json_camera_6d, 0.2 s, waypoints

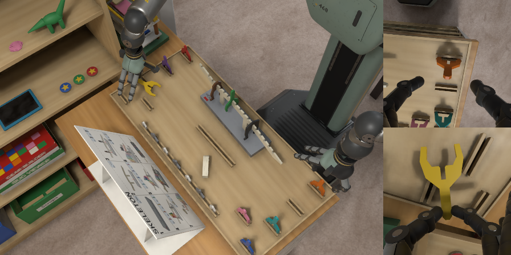R -204 -183 1454, -7 47 88, -42 79 -45, 10, tips 0 -15 144, 23 90 140, 0 13 146, -23 83 143. L 403 153 1184, -4 49 87, 61 70 -36, 66, tips 0 43 145, 23 -102 130, 0 -41 147, -23 -102 129. Base. Camera 1258, -5 -47 -88
{"right": {"position": [-0.204, -0.183, 1.454], "rotation": [0.906, 0.401, -0.139, -0.418, 0.789, -0.450], "gripper": 0.010, "thumb": [0.000, -0.015, 0.144], "index": [0.023, 0.090, 0.140], "middle": [0.000, 0.013, 0.146], "ring": [-0.023, 0.083, 0.143]}, "left": {"position": [0.403, 0.153, 1.184], "rotation": [0.790, -0.518, 0.328, 0.611, 0.704, -0.361], "gripper": 0.066, "thumb": [0.000, 0.043, 0.145], "index": [0.023, -0.102, 0.130], "middle": [0.000, -0.041, 0.147], "ring": [-0.023, -0.102, 0.129]}, "base": [0.000, 0.000, 0.000]}

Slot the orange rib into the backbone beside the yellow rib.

{"right": {"position": [-0.215, -0.178, 1.444], "rotation": [0.983, 0.177, 0.038, -0.135, 0.854, -0.503], "gripper": 0.000, "thumb": [0.000, -0.011, 0.143], "index": [0.023, 0.092, 0.138], "middle": [0.000, 0.005, 0.143], "ring": [-0.023, 0.083, 0.143]}, "left": {"position": [0.404, 0.152, 1.184], "rotation": [0.790, -0.517, 0.329, 0.611, 0.705, -0.360], "gripper": 0.067, "thumb": [0.000, 0.043, 0.145], "index": [0.023, -0.102, 0.130], "middle": [0.000, -0.041, 0.147], "ring": [-0.023, -0.103, 0.129]}, "base": [0.000, 0.000, 0.000]}
